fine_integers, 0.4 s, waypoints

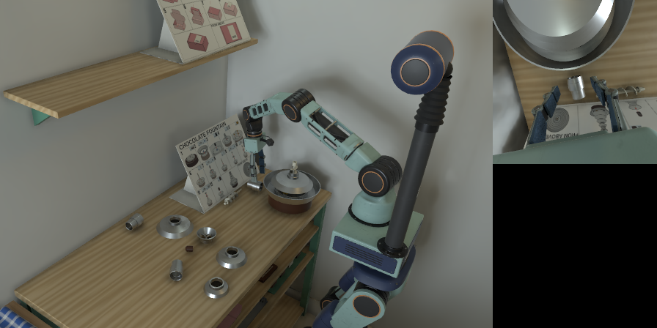R 584 -227 868, -17 -2 -99, -11 99 0, 74. Base. Camera -223 1291 1897, 43 -75 -50, -85 -53 6
58414,-22747,86766,1670,-29664,143,7400,0,0,0

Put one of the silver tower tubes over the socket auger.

58837,-22683,81770,1674,-29665,147,7004,-10,-10,-4
